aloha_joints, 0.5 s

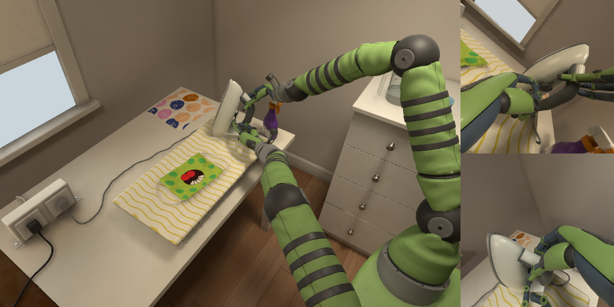R joints 7 28 -14 101 37 -11 18, 772 -440 251, 64 37 -67, 42 -90 -10, 26, tips 15 23 148, 23 64 145, 7 63 145. L joints -36 87 14 57 31 -39 28, 732 -435 159, 40 -87 -29, -91 -42 0, 0, tips 35 -91 108, 33 -119 143, 6 -30 68. Torso joints 447. Camera 225 456 1012, 41 -59 -70, -82 -57 1
[-0.620, 1.520, 0.249, 0.991, 0.538, -0.687, 0.480, 0.00, 0.035, -0.091, 0.108, 0.033, -0.119, 0.143, 0.006, -0.030, 0.068, 0.114, 0.488, -0.239, 1.759, 0.654, -0.185, 0.314, 0.22, 0.015, 0.023, 0.148, 0.023, 0.064, 0.145, 0.007, 0.063, 0.145, 0.447]

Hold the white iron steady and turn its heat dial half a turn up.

[-0.635, 1.592, 0.245, 0.855, 0.572, -0.631, 0.435, 0.00, 0.036, -0.091, 0.108, 0.030, -0.119, 0.144, 0.006, -0.030, 0.068, 0.129, 0.492, -0.223, 1.758, 0.641, -0.186, 0.320, 0.09, 0.013, 0.042, 0.146, 0.021, 0.045, 0.138, 0.006, 0.053, 0.141, 0.447]
